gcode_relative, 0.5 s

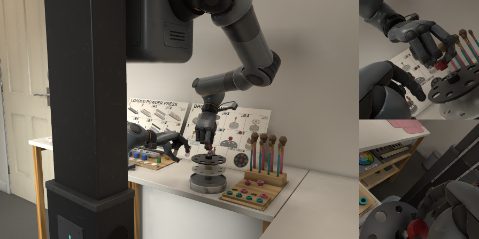R 407 -6 953, 0 0 -100, -97 -25 0, 13, tips 17 26 108, 26 66 109, 6 45 63, -14 43 56. L 348 76 926, 55 -21 -81, -80 14 -58, 21, tips 17 -21 123, 26 -72 124, 6 -44 75, -13 -40 67. Base. Camera -528 -605 1250, 77 61 -17, 62 -78 1

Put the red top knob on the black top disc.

T1 G91 G1 X-3.3 Y-0.1 Z0.6 A0.2 B-0.2 C40.0 S0.0
T2 G91 G1 X-0.1 Y0.2 Z-0.6 A0.0 B0.0 C0.0 S20.9
